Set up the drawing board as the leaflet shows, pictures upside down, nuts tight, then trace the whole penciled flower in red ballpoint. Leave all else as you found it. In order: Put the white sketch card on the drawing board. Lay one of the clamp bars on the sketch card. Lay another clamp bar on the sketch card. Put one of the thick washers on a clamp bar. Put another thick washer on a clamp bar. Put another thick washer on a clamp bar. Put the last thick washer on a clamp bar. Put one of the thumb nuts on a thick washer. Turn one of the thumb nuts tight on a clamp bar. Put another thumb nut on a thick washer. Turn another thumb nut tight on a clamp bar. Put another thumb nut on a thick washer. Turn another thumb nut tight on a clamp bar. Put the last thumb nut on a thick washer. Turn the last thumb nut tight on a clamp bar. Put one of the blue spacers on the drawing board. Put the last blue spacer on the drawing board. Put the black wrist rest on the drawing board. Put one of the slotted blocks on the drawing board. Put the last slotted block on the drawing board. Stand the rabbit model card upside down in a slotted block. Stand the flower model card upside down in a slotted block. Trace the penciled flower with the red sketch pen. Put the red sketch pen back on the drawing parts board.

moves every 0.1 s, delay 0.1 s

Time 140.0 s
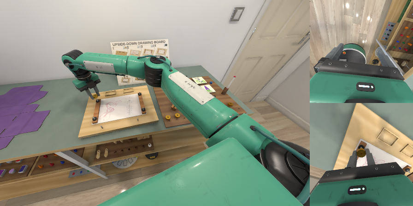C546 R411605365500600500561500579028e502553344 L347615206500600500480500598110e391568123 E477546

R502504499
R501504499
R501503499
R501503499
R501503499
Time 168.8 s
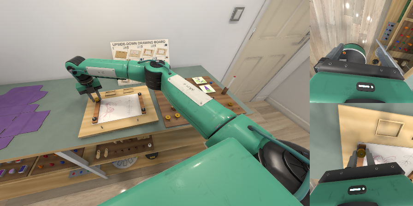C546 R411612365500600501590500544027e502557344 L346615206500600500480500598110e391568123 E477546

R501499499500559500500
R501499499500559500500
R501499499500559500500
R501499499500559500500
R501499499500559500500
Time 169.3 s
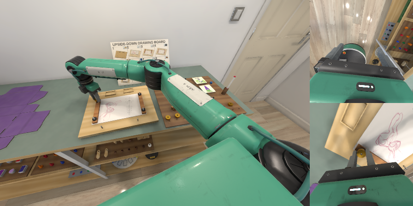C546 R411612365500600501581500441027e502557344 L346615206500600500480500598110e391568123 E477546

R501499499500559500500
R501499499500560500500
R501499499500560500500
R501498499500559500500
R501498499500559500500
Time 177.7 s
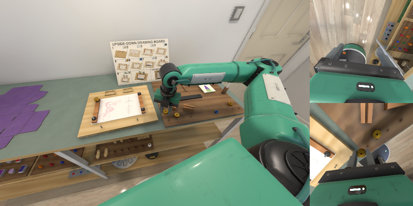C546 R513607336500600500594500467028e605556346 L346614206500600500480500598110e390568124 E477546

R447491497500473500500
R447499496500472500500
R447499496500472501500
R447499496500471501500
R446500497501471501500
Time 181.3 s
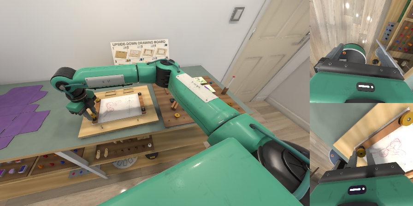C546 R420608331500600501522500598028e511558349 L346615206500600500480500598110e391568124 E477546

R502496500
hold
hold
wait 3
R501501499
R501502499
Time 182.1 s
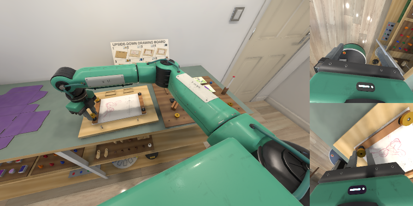C546 R420608331500600501522500598028e511558349 L346615206500600500480500598110e391568124 E477546

R501504499
R502505500
R502504500
R502502499
R502501499
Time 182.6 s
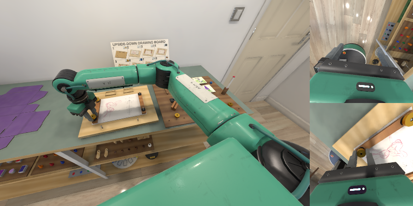C546 R420611331500600501522500598028e511559349 L347615206501600500480500598110e391568124 E477546

R501499499
hold
hold
R502499500
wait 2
R502499500500502500500
R502499499500515500500
R502499499500531500500
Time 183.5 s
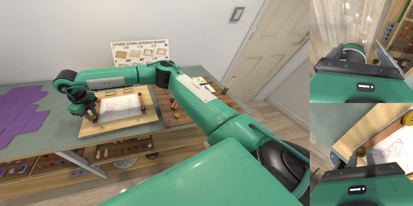C546 R420611331500600500522500597027e511559349 L347615206501600500480500598110e391568124 E477546

R501499499500546500500
R501499499500555500500
R500499499500559500500
R500499499500559500500
R500499499500559500500
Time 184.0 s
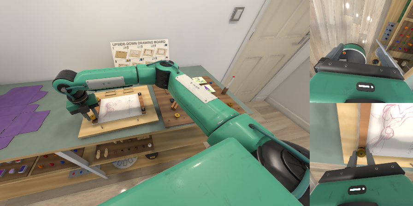C546 R420611331500600500587500549027e511559349 L346615206500600500480500598110e391568124 E477546

R500499499500559500500
R500499500500559500500
R500499500500559500500
R500499500500559500500
R500499501500559500500
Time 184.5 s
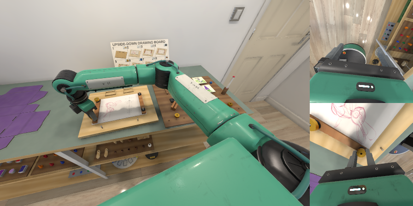C546 R419611331499600500578501437027e511559349 L346615206500600500480500598110e391568124 E477546

R500499501500559499500
R500499501500559499500
R500499501500560500500
R500499502501559501500
R501499502501559500500e500504500
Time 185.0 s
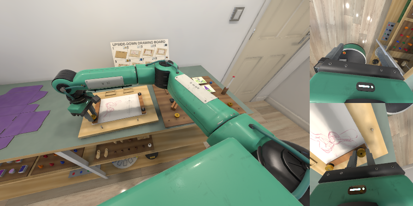C546 R419611331500600500481500402027e510559349 L346615206500600500480500598110e391568124 E477546

R501499502501560500500
R501499502501560500500
R502499501501559501500
R502499501501559501500
R502499501500559500500
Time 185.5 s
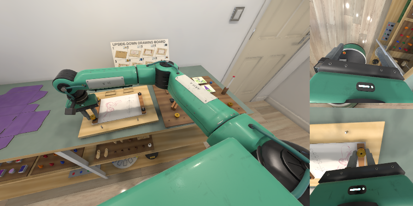C546 R420611332499600500404500472027e511560349 L346615206501600500480500598110e391568124 E477546

R502499501500559500500
R502499500500558500500
R502499500500551500500
R502499500500540500500
R502499500500523500500
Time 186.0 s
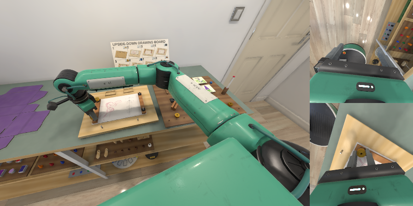C546 R420611332499600500424499565027e511560350 L346615206500600500480500598110e391568124 E477546

R502499500500509499500
hold
hold
R502499500500500500510
R502499500500500500508
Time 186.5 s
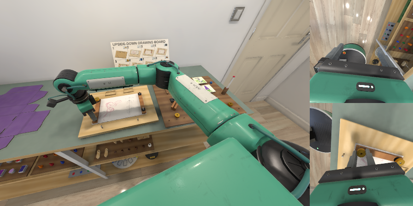C546 R420611332500600500434500575027e511560350 L347615206501600500480500598110e391568124 E477546

hold
hold
R501499499500497500500
R501499499500484500500
R501499500500468500500
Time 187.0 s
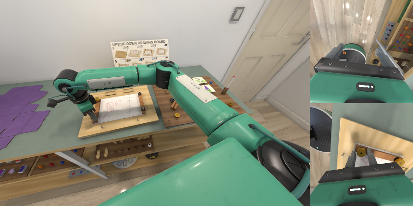C546 R420611332500600500431500573035e511560350 L346615206500600500480500598110e391568124 E477546

R501499500500454500500
R501499499500446501500
R501499499500442501500
R501499499500441501500
R500499499500441500500
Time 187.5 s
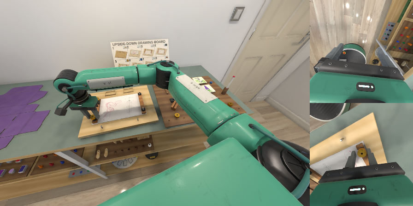C546 R420611332500600500401500490035e511560350 L346615206500600500480500598110e391568124 E477546

R501499499500441500500
R501499500500440500500
R501499500500440501500
R501499499500441501500
R501499499500441500500
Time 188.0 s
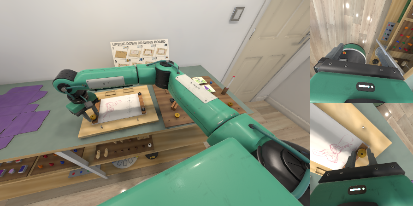C546 R420611332500600500453500412035e511559349 L346615206500600500480500598110e391568124 E477546

R501499500500441500500
R501499500500441500500
R501499499500441501500
R501499499500440501500
R501499499500441500500
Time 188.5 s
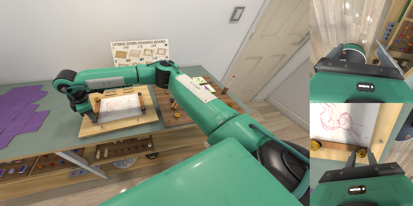C546 R420611331499600501565501424035e511559349 L346615206500600500480500598110e391568124 E477546

R501499500500441500500
R501499500500441500500
R501499500500441500500
R501499499500441500500
R501499499500440500500
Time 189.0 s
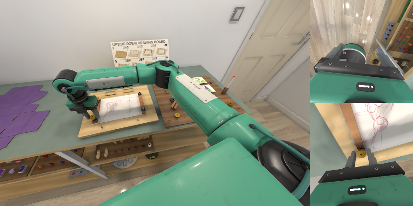C546 R420611332500600501597500522035e511559349 L346615206500600500480500598110e391568123 E477546

R501499499500441500500
R501499499500442500500
R501499499500449500500
R501499500500459500465
R501499500500477500500
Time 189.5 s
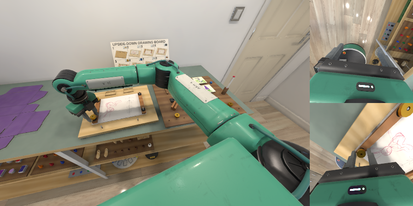C546 R420611331500600500533500594035e511559349 L346615206500600500480500598110e391568124 E477546

R501499500500492500500
hold
R501499500500503500500
R501499500500516500500
R501499500500531500500
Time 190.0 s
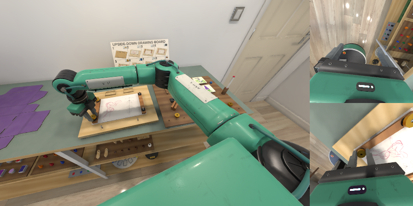C546 R420611331500600500521500598027e511559349 L346615206500600500480500598110e391568124 E477546

R501499500500546500500
R501499500500555500500
R501499500501558500500
R501499500501559500500
R501499500500559500500
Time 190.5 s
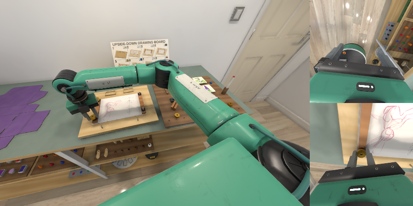C546 R420611331500600500591500541027e511559349 L346615206500600500480500598110e391568124 E477546

R501499499500559500500
R501500499500559500500
R501500499500559500500
R500500500500559500500e498504500
R500500500500560500500
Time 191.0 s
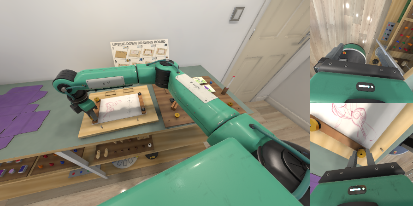C546 R420611331500600500585500447027e511559349 L346615206500600500480500598110e391568124 E477546

R500500500500560500500
R500500500500559500500
R500500500500559500500
R500500500500559500500
R500500500500559500500
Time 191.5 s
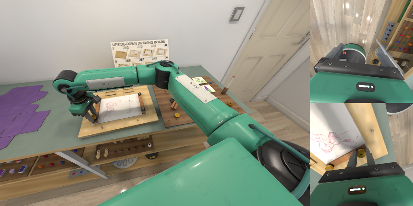C546 R420611331500600500481500402027e511560349 L346615206500600500480500598110e391568124 E477546

R500500500500560500500
R500500500500559500500
R500500500501559500500
R500500501501559500500
R500500501500560500500
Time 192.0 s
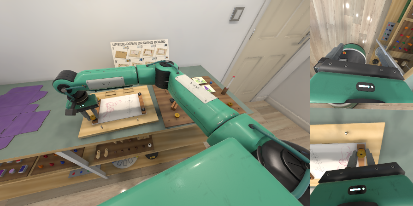C546 R420611331500600500404500471027e511559349 L346615206500600500480500598110e391568124 E477546

R500500501500560500500
R501500501500558500500e498504499
R501500501501550500500
R501500500501541500500
R501500500500524500500
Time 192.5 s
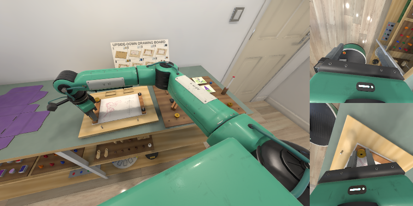C546 R420612331500600500424500565027e511560349 L346616206500600500480500598110e391568124 E477546

hold
R501499500500501500500
hold
R501499500500500500510
R501499500500500500508
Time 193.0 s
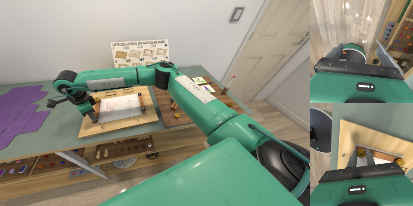C546 R420612331500600500434500575027e511560349 L346616206500600500480500598110e391568124 E477546

R501499500
hold
R501499499500497500500
R501499499500484500500
R501499500500469500500
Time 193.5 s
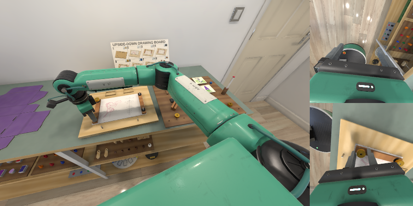C546 R420612331500600500431500572035e511560349 L346615206500600500480500598110e391568124 E477546

R501499500500455501500
R501499499500445501500
R502499499500441500500
R501499499500441500500
R501499500500441501500
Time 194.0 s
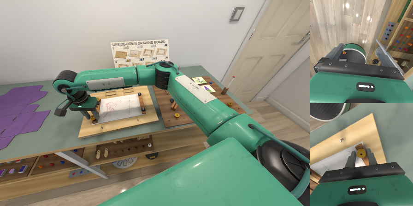C546 R420612331500600500400500490035e511560349 L346615206500600500480500598110e391568123 E477546

R501499500500440501500
R502499500500440500500
R501499499500441500500
R501499499500441500500
R501499499500441501500
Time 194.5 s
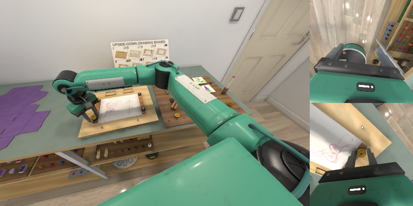C546 R420612331500600500453500412035e511560349 L346615206500600500480500598110e391568123 E477546

R501499500500441501500
R501499500500441500500
R501499500500441500500
R501500499500441500500
R502500499500440500500
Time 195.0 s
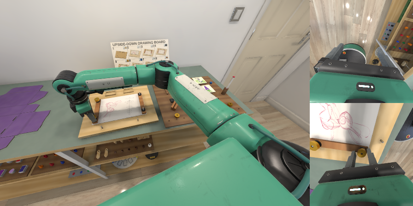C546 R419612331500600501556501417035e510559349 L346616206500600500480500598110e391568123 E477546

R502499499500441500500
R501499500500441500500
R501499500500441500500
R501499500500441500500
R502499500500441500500
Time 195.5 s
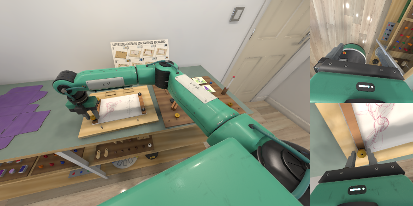C546 R420612331500600501597500523035e511559349 L346616206500600500480500598110e391568123 E477546

R501499499500441500500
R501499499500442500500
R501499499500450500500
R501499500500460500465
R501499500500477500500
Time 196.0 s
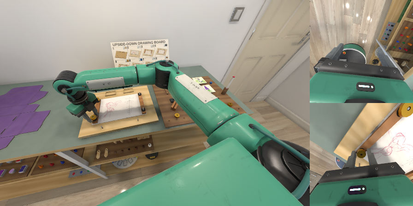C546 R420612331500600501534499594035e511559349 L346616206500600500480500598110e391568124 E477546

R501499500500491500500
hold
R502499500500503500500
R502499500500516500500
R502499500500532500500
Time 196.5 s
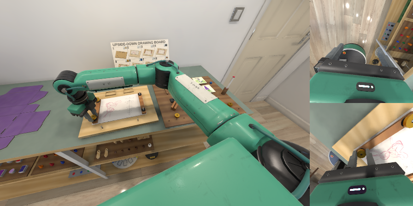C546 R420612331499600501521500598028e511559349 L346616206500600500480500598110e391568124 E477546

R501499500500546500500
R501499499500555500500
R501499499500558500500
R501499499500558500500
R501499499500559500500
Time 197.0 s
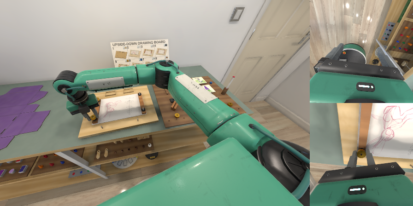C546 R420612331500600501591500541028e511559349 L346615206500600500480500598110e391568123 E477546

R501499499500559500500e498504500
R501499499500560500500
R501499499500559500500
R500499499500559500500
R500499499500559500500
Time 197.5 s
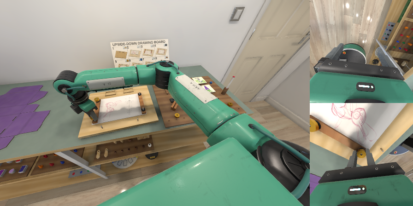C546 R420612331500600501579501438028e511560349 L346615206500600500480500598110e391568123 E477546

R500499499500560500500
R500499499500559500500
R500499500500559500500
R500499500500560500500
R500499500500560501500
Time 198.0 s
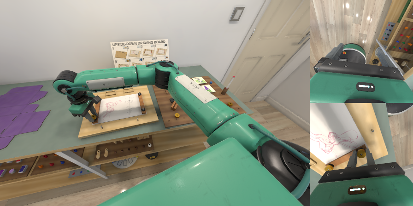C546 R420612331500600500481500402028e511560349 L346615206500600500480500598110e391568124 E477546

R499499500500559501500
R500499500500559500500
R500499501501559500500
R500499501501560500500
R500499501501560500500
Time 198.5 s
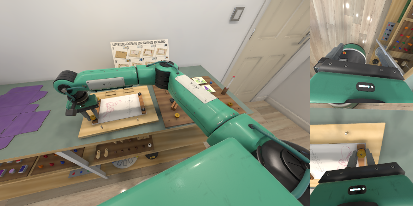C546 R420612331500600500408500460028e511560349 L346615206500600500480500598110e391568124 E477546

R500499501500559500500
R500499501500558500500
R501499501501551500500e498503499
R501499501501541500500
R501499501500524500500
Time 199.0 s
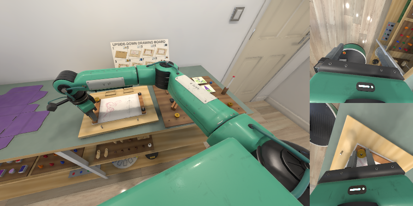C546 R420611331500600500424499565028e511560349 L346615206501600500480500598110e391568124 E477546

hold
hold
hold
R501499501500500500510
R501499501500500500508
R501499500
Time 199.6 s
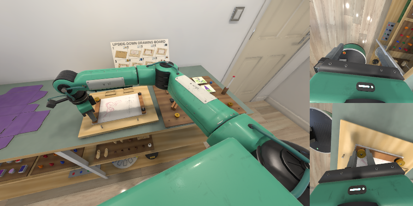C546 R420611331500600500434500575035e511560349 L346615206500600500480500598110e391568124 E477546

hold
R501499499500491500500
R501499499500476500500
R501499500500461500500
R501499500500449500500
